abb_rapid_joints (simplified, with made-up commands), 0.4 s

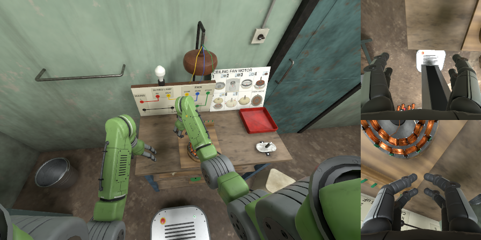R joints -15 7 40 57 136 127 27, 547 -69 104, 4 3 -100, -55 84 0, 13, tips 18 -14 146, 18 14 147, -18 14 146, -18 -14 147. L joints -7 -48 85 76 117 151 -145, 381 160 187, 0 0 -100, 0 -100 0, 126, tips 18 74 147, 18 -74 147, -18 -74 147, -18 74 147. Torso joints 787. Base. Camera 107 -7 825, 59 -6 -80, -11 -99 0
T_ROB_R: MoveAbsJ [-15.0,6.6,40.4,57.0,136.0,126.7,26.9], v10, fine, tool0;
T_ROB_R: g_MoveTo 12.6;
T_ROB_R: Set_thumb [18.2,-14.5,146.4];
T_ROB_R: Set_index [18.4,14.1,146.6];
T_ROB_R: Set_middle [-18.4,14.1,146.2];
T_ROB_R: Set_ring [-18.4,-14.3,146.6];
T_ROB_L: MoveAbsJ [-7.3,-47.6,85.5,75.9,117.5,150.8,-145.2], v10, fine, tool0;
T_ROB_L: g_MoveTo 126.1;
T_ROB_L: Set_thumb [18.4,74.0,146.6];
T_ROB_L: Set_index [18.4,-74.1,146.5];
T_ROB_L: Set_middle [-18.4,-74.1,146.5];
T_ROB_L: Set_ring [-18.4,74.1,146.5];
Set_torso [787.2];
Set_base [0.0,0.0,0.0];

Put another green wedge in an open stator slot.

T_ROB_R: MoveAbsJ [-14.6,17.2,35.6,47.0,139.2,121.3,11.4], v150, fine, tool0;
T_ROB_R: Set_thumb [18.2,-14.0,146.6];
T_ROB_R: Set_index [18.4,14.2,146.8];
T_ROB_R: Set_middle [-18.4,13.9,146.4];
T_ROB_R: Set_ring [-18.4,-13.8,146.4];
Set_base [-0.1,0.0,0.0];
